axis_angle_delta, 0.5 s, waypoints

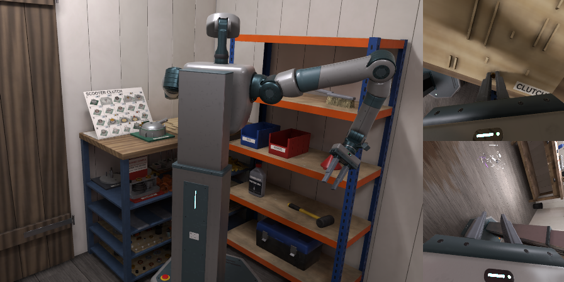R 16 -530 898, -64 30 -71, -31 74 60, 42. L 716 262 887, 0 1 -100, 100 9 0, 12. Base. Camera -1478 -582 1470, 89 36 -28, 38 -92 4

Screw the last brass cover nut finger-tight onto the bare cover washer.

right rotation: -0.09 1.00 0.00 0.1; gripper: 4.3
left position: -4.5 8.7 7.9; rotation: -0.12 0.20 0.97 0.7; gripper: 0.0
base: 0.0 0.0 0.0
